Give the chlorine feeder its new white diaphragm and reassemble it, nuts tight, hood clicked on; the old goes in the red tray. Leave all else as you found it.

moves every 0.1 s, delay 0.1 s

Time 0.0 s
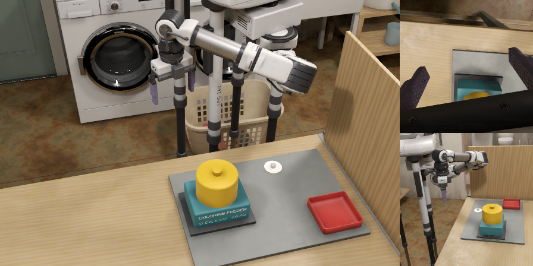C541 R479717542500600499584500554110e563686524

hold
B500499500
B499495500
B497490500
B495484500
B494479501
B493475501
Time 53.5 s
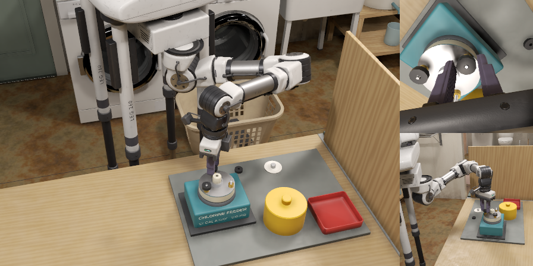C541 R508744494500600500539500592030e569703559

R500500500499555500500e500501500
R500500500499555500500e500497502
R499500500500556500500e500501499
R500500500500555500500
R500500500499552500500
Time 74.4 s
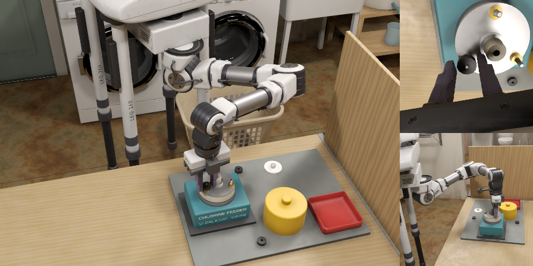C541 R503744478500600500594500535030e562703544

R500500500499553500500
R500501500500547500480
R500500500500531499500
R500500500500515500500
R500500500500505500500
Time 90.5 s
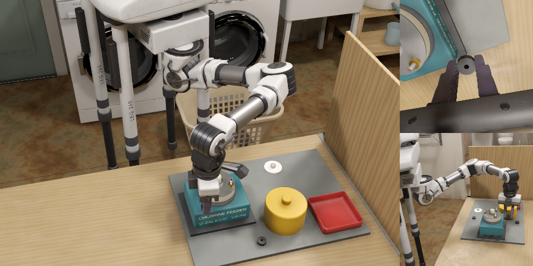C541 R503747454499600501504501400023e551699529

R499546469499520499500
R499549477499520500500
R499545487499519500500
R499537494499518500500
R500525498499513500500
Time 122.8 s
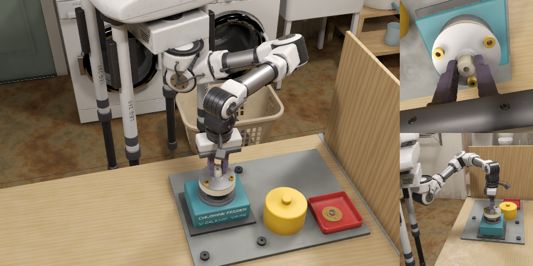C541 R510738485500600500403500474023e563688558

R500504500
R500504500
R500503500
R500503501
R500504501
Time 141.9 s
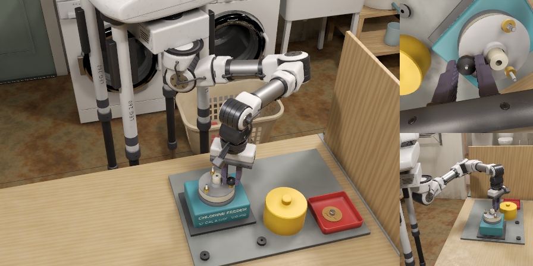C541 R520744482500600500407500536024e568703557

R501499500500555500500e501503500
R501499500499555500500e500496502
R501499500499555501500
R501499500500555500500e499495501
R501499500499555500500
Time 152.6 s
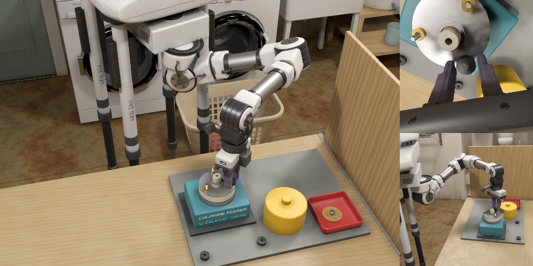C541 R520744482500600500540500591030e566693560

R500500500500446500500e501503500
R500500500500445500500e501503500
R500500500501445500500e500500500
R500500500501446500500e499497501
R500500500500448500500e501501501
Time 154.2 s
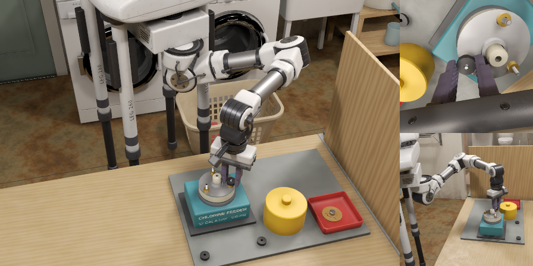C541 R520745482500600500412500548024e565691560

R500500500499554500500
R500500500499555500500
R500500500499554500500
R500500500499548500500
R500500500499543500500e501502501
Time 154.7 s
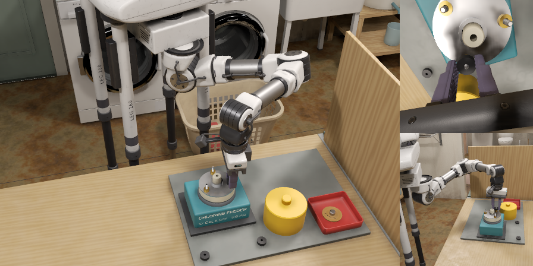C541 R520745482500600501493499600024e568701557

R500500500499540500500
R500500500499539501500e501505500
R500500500499540501500e501502502
R500500500499540501500e500495504
R500500500499540501500
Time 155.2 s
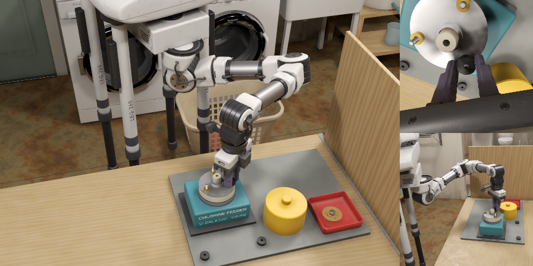C541 R520745482500600501563499578024e568703557

R500500500499538501500
R500500500500500500500
hold
hold
hold
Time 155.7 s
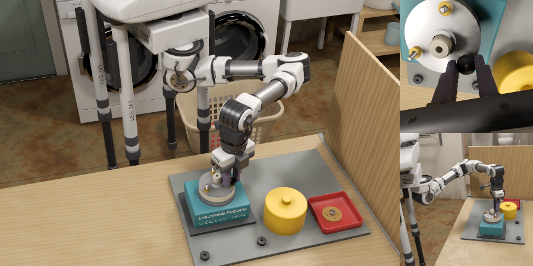C541 R520745482500600501578499563024e568702557

hold
R500500500500500500510
R500500500500500500507
hold
hold
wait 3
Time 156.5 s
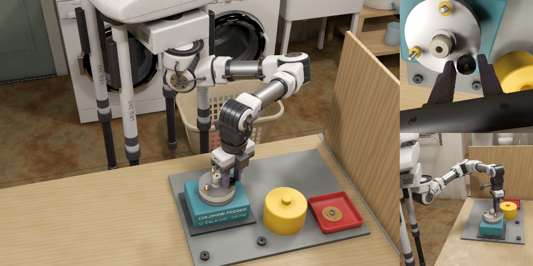C541 R520745482500600501578499563030e568702557

hold
R500490500500486500500
R501481499500472500503
R505482494500463500500
R510489487500458500500
R518498476500456500500
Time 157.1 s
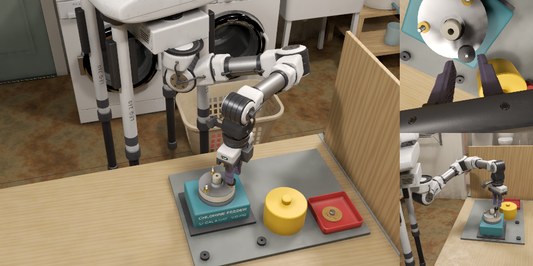C541 R521738481500600501544499590030e566697557

R526504466500455499500
R529513461501455499500
R529523461500455500500
R525534467500455500500
R520542473500456499500
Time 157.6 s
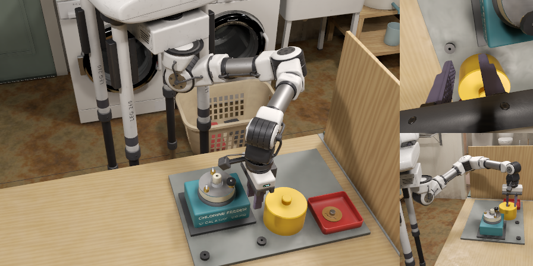C541 R535745462499600501462499592033e562694549

R514547481499456499500
R508548489499455499500
R503539496499455499500
R500527499500458499500
R500513500500474500500
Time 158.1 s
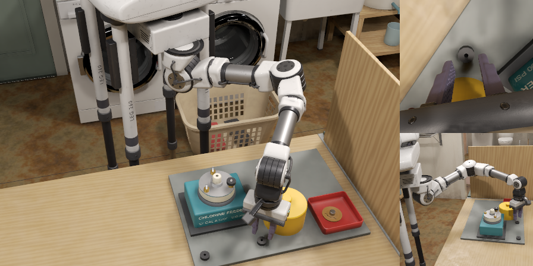C541 R541767455500600500406500534033e561701543

R500504500
hold
hold
R500504500
R500509500
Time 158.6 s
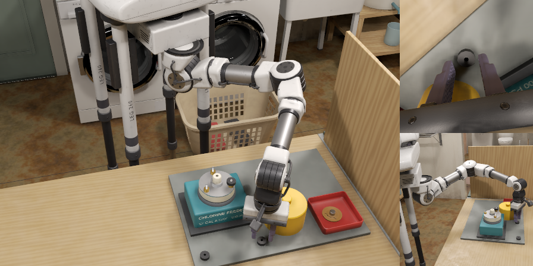C541 R541770455500600500402500519033e561702542

R500511500
R500509500
R500506500
hold
hold
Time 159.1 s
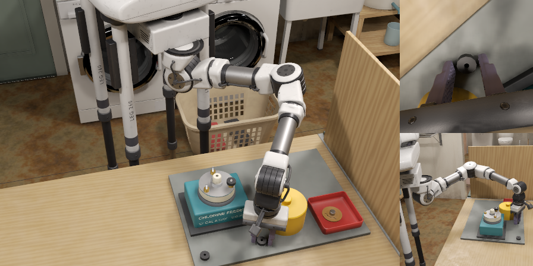C541 R541773455500600500402500519033e562704542

R500499500500499500476
hold
hold
hold
hold
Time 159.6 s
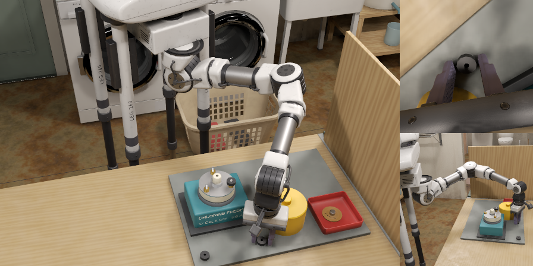C541 R541773455500600500402500518026e562704542

hold
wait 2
R499488500500487500500
R499474501500473499500
R496460505500464499500
R492451509500459500500e497475510
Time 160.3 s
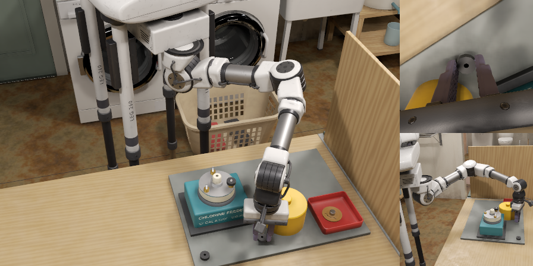C541 R541768455500600500400500499024e561700542

R487450516500457500500e502485514
R482454522501456500500e505493516
R477460529501456501500e505492518
R472467534501457501500e505491520
R468475539501457500500e506493521
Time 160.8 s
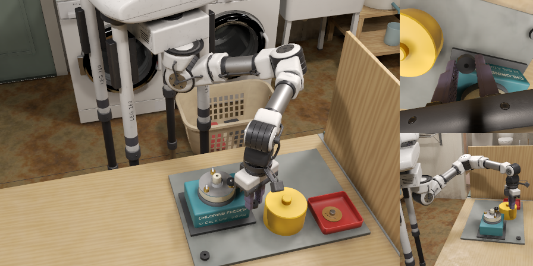C541 R532743465500600499431500428024e561691551

R466482541501456500500e506495520
R465490543501456501500e506500518
R466496542501456501500e504497518
R471501536501456501500e502493516
R477505528501459501500e502498510
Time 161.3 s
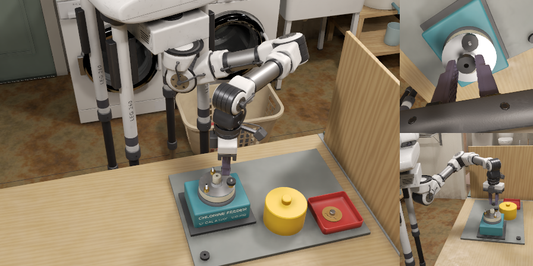C541 R514735487501600499506499400024e564688562

R486510516501471501500e502502504
R495513506500485501500e501503501
R499509501500495500500
R499503500500499500500
R499500500
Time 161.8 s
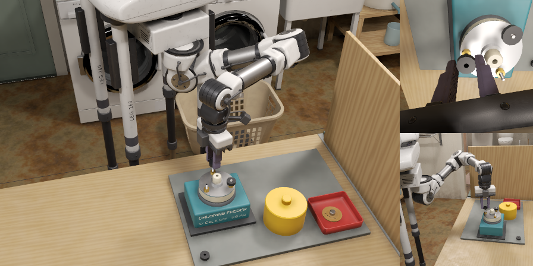C541 R508739495500600500549500413024e565688565

R500500500
hold
R500501499
R500502499
R500503499
R500504500
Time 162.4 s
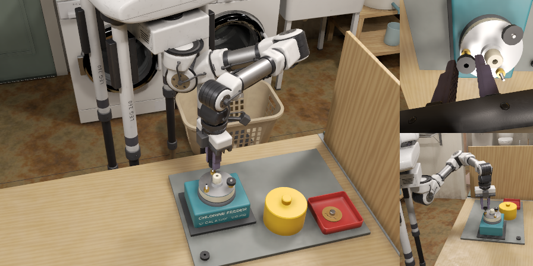C541 R508740494500600500549500413024e565688564

R500505500
R500505500
R500505500
R500504500
R500504500
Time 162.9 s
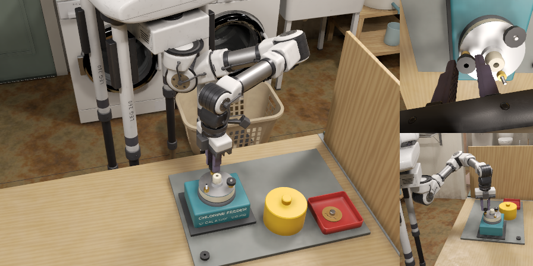C541 R508742494500600500549499413024e565689564

R500505500
R500505500
R500500500
hold
hold
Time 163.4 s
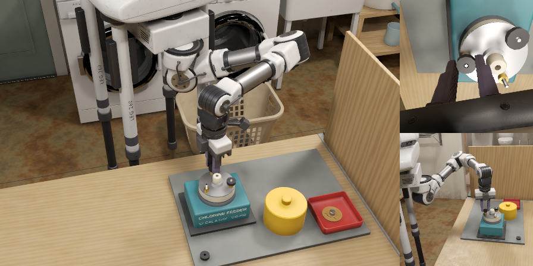C541 R508744494500600500549500413024e565689564

hold
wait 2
R500501500500523500500
R499501500500546500500
R499501501500554500500e507526491
R499501501499555500500
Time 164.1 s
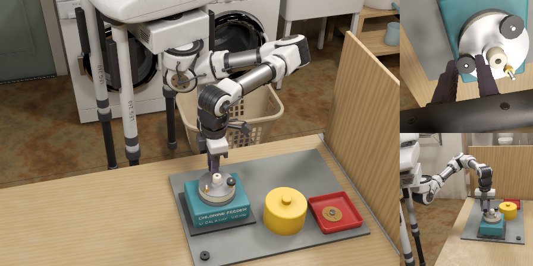C541 R508744495500600500518500402024e566693563

R500501501499556500500
R500501501499556500500e501509497
R500501501500556500500
R500501501500556500500e500499501
R500501501500556500500
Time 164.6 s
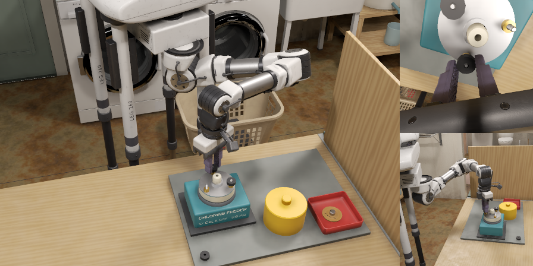C541 R508744495501600500425500434024e568702559

R500501501499555500500e500502500
R500501500500555500500e501501501
R500501500500556500500e500498501
R500501500500556500500e500500500
R500501500500555500500e500498501
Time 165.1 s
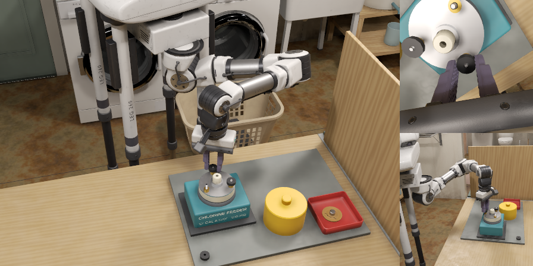C541 R508744495500600500405500532024e568702560

R500501500499555500500e500502500
R500501500499555500500e500500501
R500501500499556500500e500501500
R500501500499556500500e500499501
R500501500499555500500e500501500
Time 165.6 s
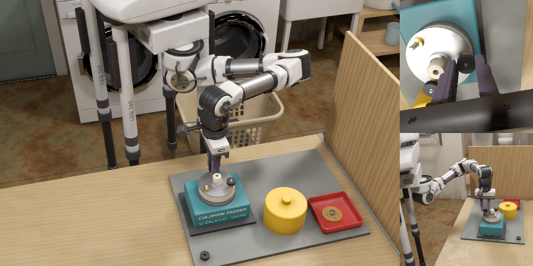C541 R508744495500600500480500598024e568702560

R500501500499555500500e501505499
R500501500499555500500e501503500
R500501500499555500500e501503500
R499501500499556500500e500499501
R499501500499556500500e500501500
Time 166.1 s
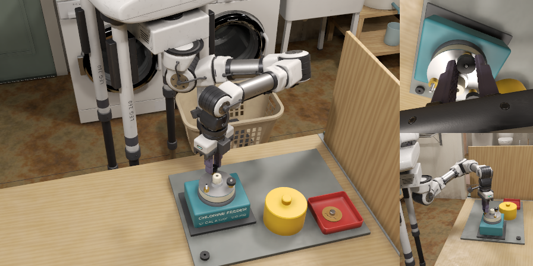C541 R508744494501600500574499568024e568702559

R499501500499555500500e501500502
R499501500500555500500e502506499
R499501500500555500500
R499501500500552500510
R499501500500533500506
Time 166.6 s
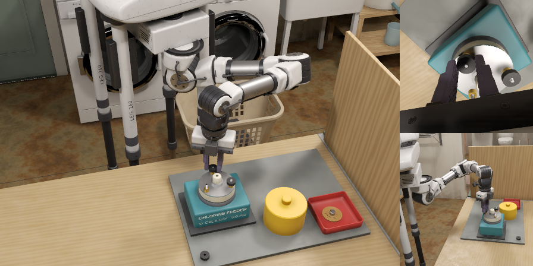C541 R508744494500600500596500471024e569705558

hold
R500501500
R500500500500500500500
R500500500
hold
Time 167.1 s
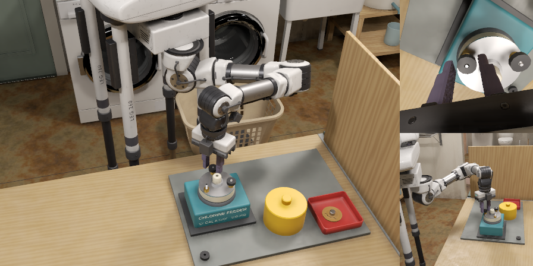C541 R507744494500600500583500444030e569708557

hold
R501500500500477500500
R501499501500454500500
R500498501500445500500e498475511
R500499500500445500500
R500500500500445501500
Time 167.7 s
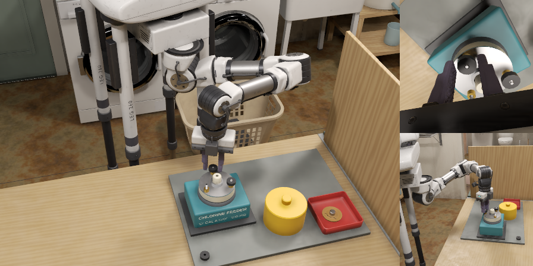C541 R508744495501600500600499495030e568702559

R501500500500445501500
R501500500501445501500
R500500500501444500500e497489503
R500500500500444500500e499497501
R500500500500445500500e500501500
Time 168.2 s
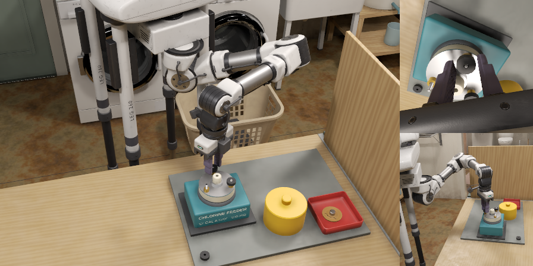C541 R508744495500600500554500584030e566692563

R500500500500445501500e501503500
R499500500500445501500e500500500
R500500500500445500500e500499500
R500500500501445500500e499498500
R500500500501445501500e501504499
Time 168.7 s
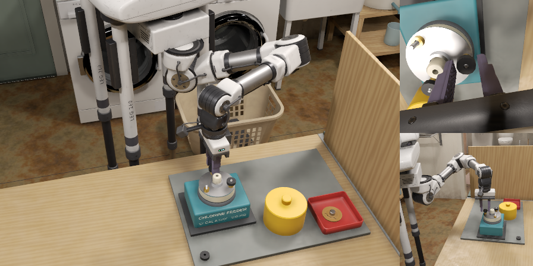C541 R508744495500600500456501590030e566692563

R500500500500445500500e500499501
R500500500500445500500e500500500
R500500500500444500500e500500500
R500500500500444500500e501502500
R500500500501445500500e500498501
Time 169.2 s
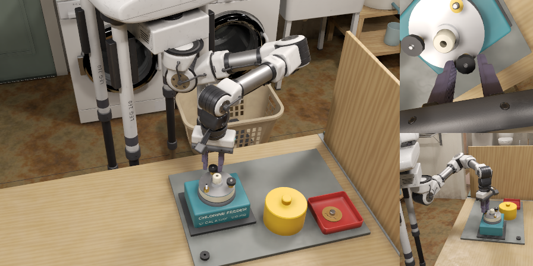C541 R508744495500600500400500507030e566692563

R500500500501445501500e500499501
R500500500500445500500e501503499
R500500500500445500500e500501500
R500500500500445500500e500500500
R500500500501445500500e499497500
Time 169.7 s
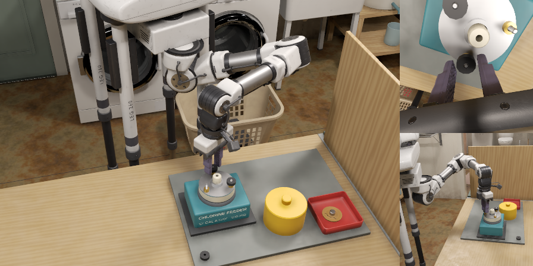C541 R508744495500600500443500418030e566692563

R500500500501445500500e500498500
R500500500500447500500e499497501
R500500500500453500480
R500500500500469500500
R500499500500485500500
